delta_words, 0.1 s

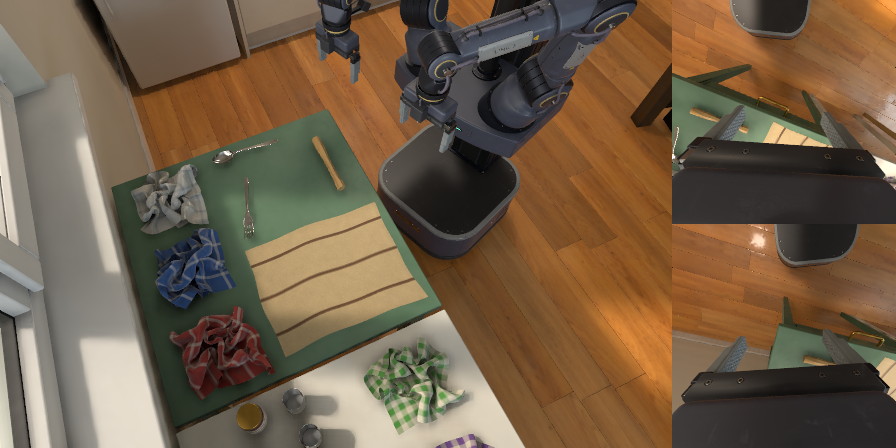R -21 918 973, 0 100 0, 69 0 -72, 110. L 177 873 711, 0 100 0, 69 0 -72, 110. Base. Camera 1867, -3 88 48, 100 3 0

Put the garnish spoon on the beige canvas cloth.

R near 1 tipaway 0 L down 1 near 2 tipaway 0 B517519488
